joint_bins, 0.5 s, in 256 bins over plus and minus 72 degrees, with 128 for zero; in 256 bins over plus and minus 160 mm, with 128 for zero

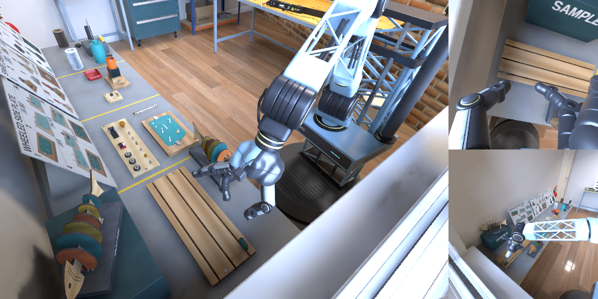R joints -17 20 7 89 -11 52 100, 768 255 913, 36 2 -93, 30 -95 9, 47, tips 0 -36 176, 30 125 156, 0 34 178, -30 124 158. Torso joints 183. Camera 985 522 1439, -38 -60 -71, -86 52 2

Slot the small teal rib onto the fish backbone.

117 138 124 126 117 126 161 79 128 128 128 128 128 128 128 128 128 128 128 128 129
